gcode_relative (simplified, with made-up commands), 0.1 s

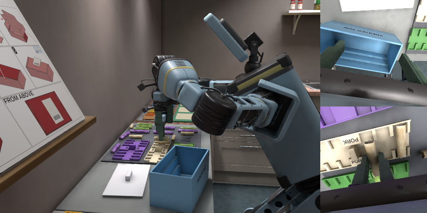R 528 35 68, -1 0 -100, 18 -98 0, 19. L 401 358 229, 0 0 -100, 0 -100 0, 110. Base. Camera 53 1369 519, 33 -92 -21, -94 -34 0

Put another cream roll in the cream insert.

T1 G91 G1 X0.3 Y1.7 Z-1.7 A0.0 B0.0 C0.0 S19.1
